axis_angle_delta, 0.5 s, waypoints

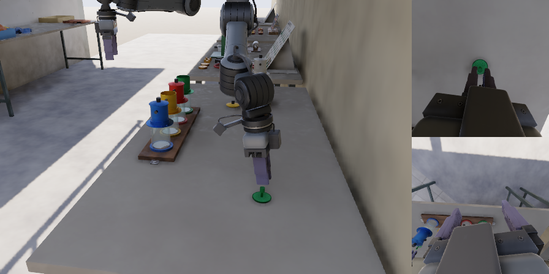R 463 6 241, 0 0 -100, 0 -100 0, 94. L 41 637 60, -15 8 -99, 45 89 0, 16. Base. Camera 247 1301 469, -9 -91 -41, -99 10 0

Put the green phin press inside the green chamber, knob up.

right position: 0.0 0.0 0.0
left position: 0.0 0.1 -2.5; rotation: 0.94 0.28 0.16 0.1; gripper: 3.0
base: 0.0 0.0 0.0
